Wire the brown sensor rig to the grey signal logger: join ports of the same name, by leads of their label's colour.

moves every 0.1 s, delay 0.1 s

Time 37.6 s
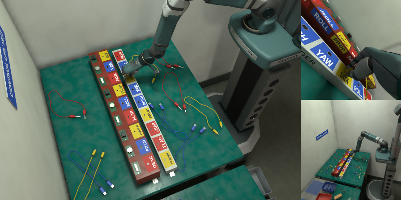C556 R467792483473595516409480465000t508536623i517554626m506545563e534664491

R499508502
R498508501
R499508500
R500508499
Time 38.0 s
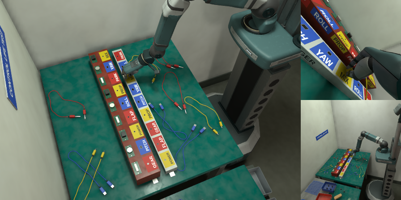C556 R466792483473595516408480465000t508536623i517553626m506545563e534664491

hold
hold
R500510500
R500511500500500499500
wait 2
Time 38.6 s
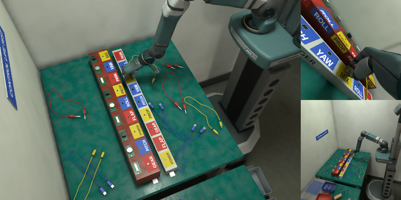C556 R467793483473595516409480465000t508536623i517553626m506545563e534665491

R500506500
R500502500t509524491i504474488
R500501500t509516495i503483493m500500502
Rt507502499i499503499m500499507
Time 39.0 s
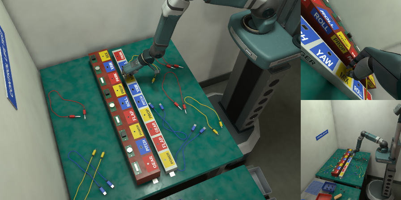C556 R467792483473595516408480465000t508536624i517553626m506545563e535664491

Rt506492501i496512500m500499507
R500502498t506490501i491518500m500500507
Rt506489501i494515499m500500508
Rt506491501i498506499m500500508
